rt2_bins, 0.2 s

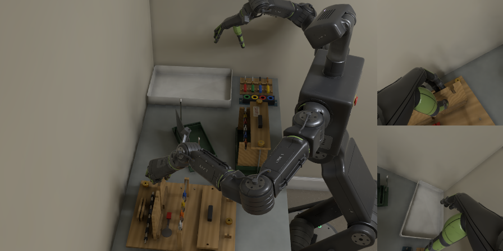R 470 -247 329, 0 0 -100, 100 1 0, 96, tips 15 -12 123, 21 106 124, 4 106 125, -13 107 122, -28 104 102. L 489 384 133, 7 -20 -98, -95 -31 0, 20, tips 15 -29 125, 24 -65 125, 6 -64 125, -10 -40 66, -21 -39 60. Base. Camera -61 1376 1390, 30 -68 -67, -92 -40 -1

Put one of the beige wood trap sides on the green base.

0 128 128 128 128 128 128 0 128 128 128 128 128 128 128 128 128 128 128 128 128 128 128 128 128 128 128 128 128 206 128 126 128 128 130 128 128 130 128 128 128 128 128 128 128 128 128 128
